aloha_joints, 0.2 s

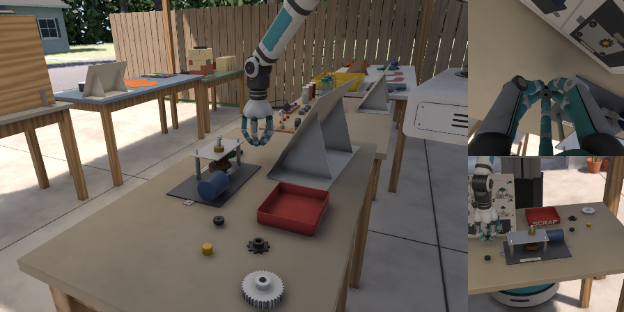R joints 7 59 80 0 42 -84, 676 -77 69, 0 0 -100, 23 97 0, 21, tips 0 -18 146, 18 -5 146, 10 15 146, -11 15 147, -18 -6 146. Torso joints 832. Camera 44 775 438, 61 -70 -37, -76 -65 -3
[0.127, 1.028, 1.388, 0.006, 0.729, -1.472, 0.13, 0.000, -0.018, 0.146, 0.018, -0.005, 0.146, 0.010, 0.015, 0.146, -0.011, 0.015, 0.147, -0.018, -0.006, 0.146, 0.832]

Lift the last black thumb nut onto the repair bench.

[0.129, 1.084, 1.361, -0.005, 0.697, -1.230, 0.04, 0.000, -0.006, 0.139, 0.001, -0.001, 0.136, 0.000, -0.001, 0.136, -0.002, -0.001, 0.137, -0.002, 0.000, 0.136, 0.832]
